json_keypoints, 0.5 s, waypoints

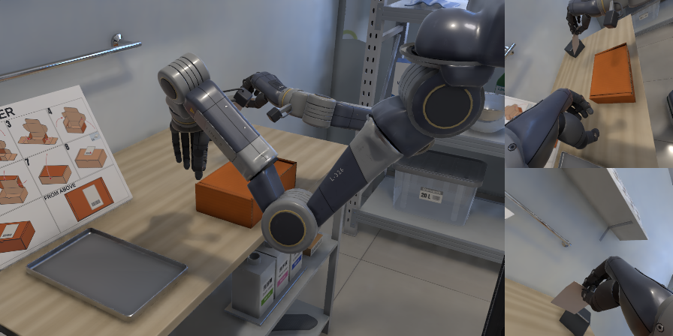R 611 -118 972, 79 -20 -57, 55 -14 82, 0, tips 15 39 123, 22 50 125, 4 52 124, -12 49 121, -28 49 109. L 518 206 927, -5 7 -100, -54 84 8, 30, tips 15 -25 124, 21 -69 125, 4 -70 125, -12 -70 122, -28 -72 109. Base. Camera -32 956 1372, 45 -79 -43, -86 -50 2
{"right": {"points": [515.8, -94.0, 1041.0, 605.6, -116.8, 964.2, 616.7, -119.7, 980.6], "thumb": [15.3, 38.8, 122.9], "index": [21.6, 50.1, 124.9], "middle": [4.0, 51.6, 124.5], "ring": [-12.4, 49.2, 120.6], "little": [-27.7, 49.4, 109.2]}, "left": {"points": [523.4, 198.2, 1047.0, 504.5, 227.1, 929.4, 531.3, 185.3, 925.4], "thumb": [15.1, -24.7, 124.4], "index": [20.9, -69.4, 125.2], "middle": [4.4, -69.6, 125.2], "ring": [-12.1, -70.3, 121.8], "little": [-27.9, -72.2, 109.3]}, "base": [0.0, 0.0, 0.000]}

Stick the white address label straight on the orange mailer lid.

{"right": {"points": [436.0, -32.5, 1041.0, 528.6, -35.5, 964.2, 540.0, -35.9, 980.6], "thumb": [15.3, 43.9, 121.9], "index": [21.0, 45.8, 123.2], "middle": [4.2, 49.4, 123.5], "little": [-27.4, 48.9, 109.1]}, "left": {"points": [523.2, 198.8, 1046.3, 504.3, 227.7, 928.7, 531.2, 185.9, 924.7], "thumb": [15.2, -24.4, 124.4], "middle": [4.4, -69.1, 124.9], "ring": [-12.1, -71.1, 121.8], "little": [-27.8, -72.0, 109.3]}, "base": [-0.5, 0.2, 0.000]}
